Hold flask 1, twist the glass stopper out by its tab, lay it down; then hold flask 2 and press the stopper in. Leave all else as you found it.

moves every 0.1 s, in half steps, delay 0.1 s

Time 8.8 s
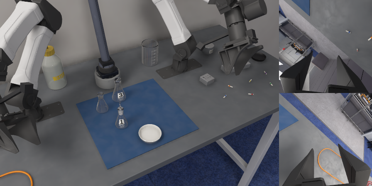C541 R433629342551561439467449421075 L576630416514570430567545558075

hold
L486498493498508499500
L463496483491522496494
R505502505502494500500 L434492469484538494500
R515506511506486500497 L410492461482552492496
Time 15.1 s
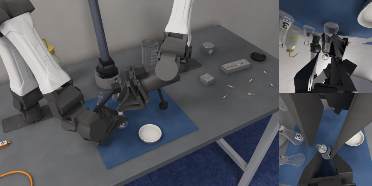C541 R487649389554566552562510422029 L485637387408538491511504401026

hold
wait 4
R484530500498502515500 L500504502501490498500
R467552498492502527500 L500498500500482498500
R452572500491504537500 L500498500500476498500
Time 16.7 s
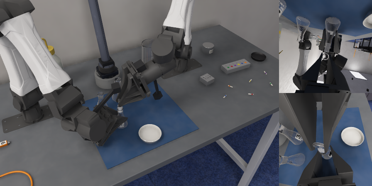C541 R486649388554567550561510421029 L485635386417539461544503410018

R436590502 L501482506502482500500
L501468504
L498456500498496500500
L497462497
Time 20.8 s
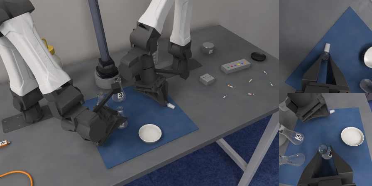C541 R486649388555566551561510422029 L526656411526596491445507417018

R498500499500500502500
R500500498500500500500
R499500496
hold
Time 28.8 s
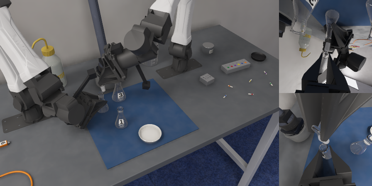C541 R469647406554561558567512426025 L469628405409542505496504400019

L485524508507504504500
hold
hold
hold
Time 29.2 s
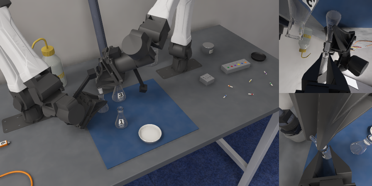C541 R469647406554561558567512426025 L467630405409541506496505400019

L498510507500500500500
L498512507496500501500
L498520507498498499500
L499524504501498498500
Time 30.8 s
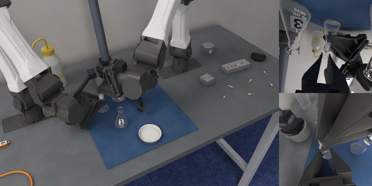C541 R469647406554561558567512426025 L468635405410525536463501407019

L517550510508498482500
L532586511508498467500
L547616513507498453500
L561644520507500440500
L581674525510500425500
L603702531510502411500
L622726543513504396500
L643744552512506384500
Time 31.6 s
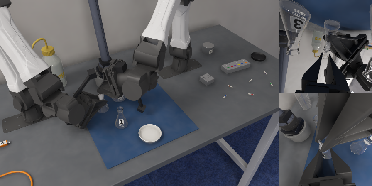C541 R469647406554561558566512426025 L469637405411528535465504407019

L650744553513506381500
L645736550512506384500
L625716544511506396500
L606690535508502411500
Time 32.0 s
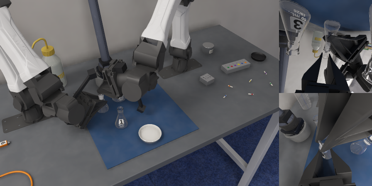C541 R469647406554561558566512426025 L469638405411528535465504407019

L586664528506502426500
L565636521506500441500
L549614514505500453500
R486518503499500511519 L535582508502500467500
R492510502500500506500 L519548503499500482500
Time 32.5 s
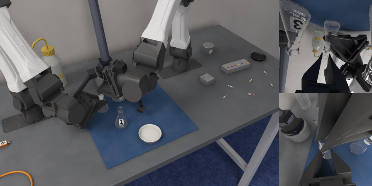C541 R469647406554561558566512426025 L468636405410526535464503407019

R498500500500500500500 L508520498499500494500
R500498500 L503508497498500499500
L501500498496500499500
L501484496
L500470494496498499500
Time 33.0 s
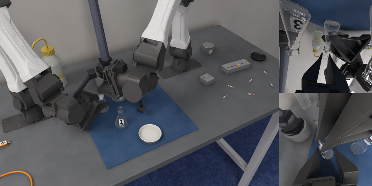C541 R469647406553561559567513426044 L468635406410524537463503407019

L500468492
L499472490
hold
hold
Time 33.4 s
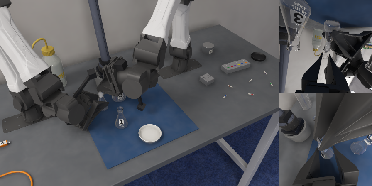C541 R469647406553561559567513426044 L468632405410524537463502407019

hold
L501508498498498499500
L502526501501500498500
L503530505503500497500
L503526503
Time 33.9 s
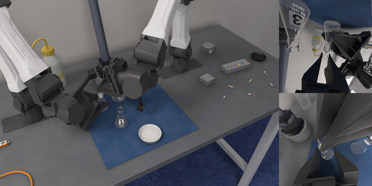C541 R469647406553561559567513426044 L468634405410524536463502407019

hold
R497498497 L502516501503500497514
R484494479
R469488460500500502503
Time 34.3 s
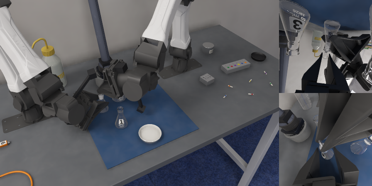C541 R469647406553561559566513426044 L468635405410524536463502407020

R463476452
R462464456504500499505 L504510501
R463454462 L520500491501496498500
R469452467502498500500 L537486482500494500500
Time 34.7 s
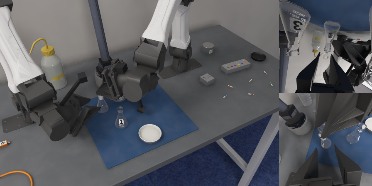C541 R461642397554561558566513426052 L469636405410524536463503407033

R479466481 L545468476496490501503
L542454477494486501507
R494496500 L537450482496482501500
L531450486496480501505
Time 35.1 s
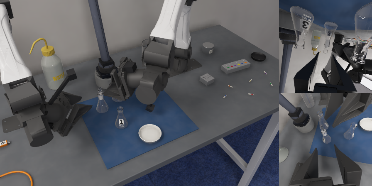C541 R458637394554560559566513426052 L477631402408525529470503405040

L529454491498480500500
L525458494500482500500
L517474496500486500500
L510490499
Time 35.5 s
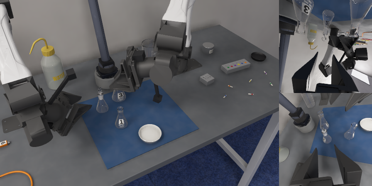C541 R458637394554560559566513426052 L481622399404524518482502402045

hold
hold
hold
hold
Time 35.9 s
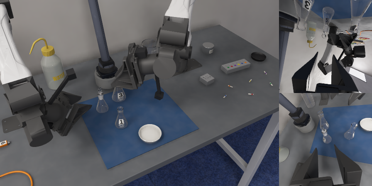C541 R458637394554560559566513426052 L481621399404523517483502401045

hold
hold
hold
hold
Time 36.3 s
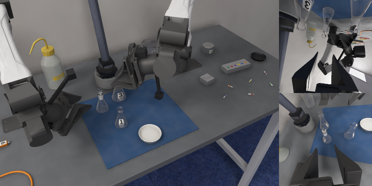C541 R458637394554560559566513426052 L481621399404523517483502401045

hold
hold
hold
hold
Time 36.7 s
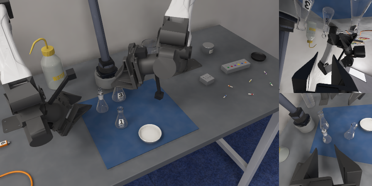C541 R458637394554560559566513426052 L481621399404523517483502401045

done
